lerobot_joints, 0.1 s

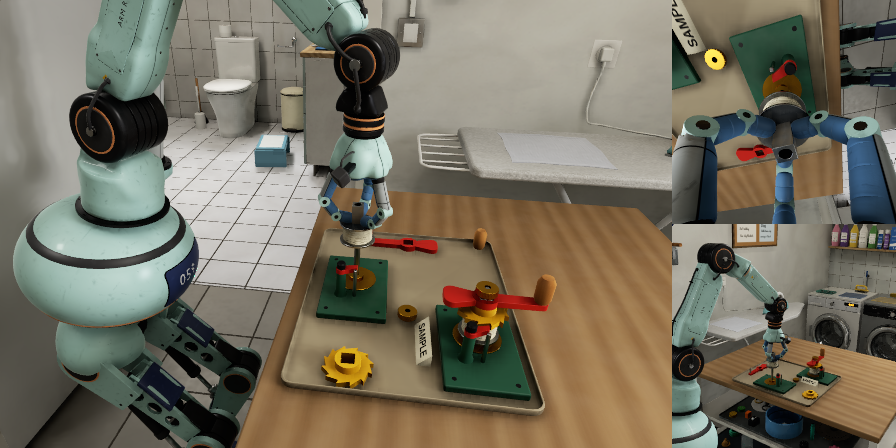R joints 13 10 112 5 49 -152, 395 -85 130, -1 3 -100, -72 69 3, 17, tips 0 -18 132, 13 8 132, -13 8 132. Torso joints 221. Base. Camera 437 -735 479, -10 87 -48, 99 13 2
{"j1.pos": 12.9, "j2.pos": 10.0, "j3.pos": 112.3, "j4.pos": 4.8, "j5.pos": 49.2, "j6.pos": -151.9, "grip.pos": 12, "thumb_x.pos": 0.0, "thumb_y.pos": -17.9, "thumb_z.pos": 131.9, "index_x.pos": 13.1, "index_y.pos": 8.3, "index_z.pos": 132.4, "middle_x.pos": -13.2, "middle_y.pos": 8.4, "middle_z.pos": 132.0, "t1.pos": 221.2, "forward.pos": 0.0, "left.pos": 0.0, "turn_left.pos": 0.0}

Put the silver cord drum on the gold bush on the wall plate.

{"j1.pos": 12.8, "j2.pos": 11.8, "j3.pos": 113.4, "j4.pos": 5.0, "j5.pos": 46.2, "j6.pos": -152.2, "grip.pos": 1, "thumb_x.pos": 0.0, "thumb_y.pos": -9.1, "thumb_z.pos": 126.1, "index_x.pos": 0.2, "index_y.pos": 0.1, "index_z.pos": 122.4, "middle_x.pos": -1.2, "middle_y.pos": 1.3, "middle_z.pos": 123.0, "t1.pos": 221.2, "forward.pos": -0.1, "left.pos": 0.0, "turn_left.pos": 0.0}
